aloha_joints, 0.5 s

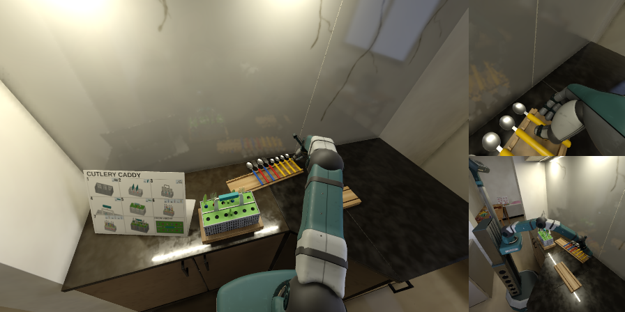R joints 24 69 54 30 52, 758 -273 62, 23 42 -88, 39 -87 -31, 20, tips 15 29 125, 24 64 126, 6 64 125. Torso joints 694. Base. Camera 22 165 820, 72 -7 -69, -10 -100 0
[0.421, 1.204, 0.936, 0.526, 0.911, 0.21, 0.015, 0.029, 0.125, 0.024, 0.064, 0.126, 0.006, 0.064, 0.125, 0.694, 0.000, 0.000, 0.000]

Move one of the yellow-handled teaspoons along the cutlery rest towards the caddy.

[0.422, 1.267, 0.897, 0.496, 0.923, 0.20, 0.015, 0.029, 0.124, 0.024, 0.064, 0.126, 0.006, 0.064, 0.125, 0.694, 0.000, 0.000, 0.000]
